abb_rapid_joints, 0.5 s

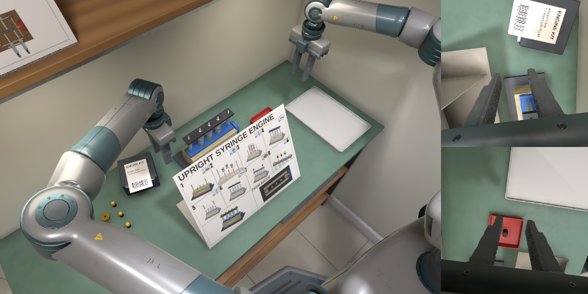R joints 108 38 -110 74 -74 85 -68, 719 -325 219, 0 1 -100, -98 -18 0, 38. L joints 108 38 -109 91 -77 82 -29, 661 244 197, 0 0 -100, 98 19 0, 44. Torso joints 685. Base. Camera 138 333 977, 49 -27 -83, -49 -87 0
T_ROB_R: MoveAbsJ [107.8,38.2,-110.0,73.8,-74.1,85.3,-68.0], vmax, fine, tool0;
T_ROB_R: g_MoveTo 38.4;
T_ROB_L: MoveAbsJ [107.6,38.0,-109.0,91.0,-76.7,81.8,-29.0], vmax, fine, tool0;
T_ROB_L: g_MoveTo 44.3;
Set_torso [684.6];
Set_base [0.0,0.0,0.0];

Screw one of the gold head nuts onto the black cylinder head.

T_ROB_R: MoveAbsJ [107.8,38.1,-110.0,73.7,-74.1,85.3,-68.0], vmax, fine, tool0;
T_ROB_L: MoveAbsJ [105.9,52.7,-112.1,96.5,-81.8,79.8,-37.6], vmax, fine, tool0;
Set_base [0.1,-0.1,0.0];
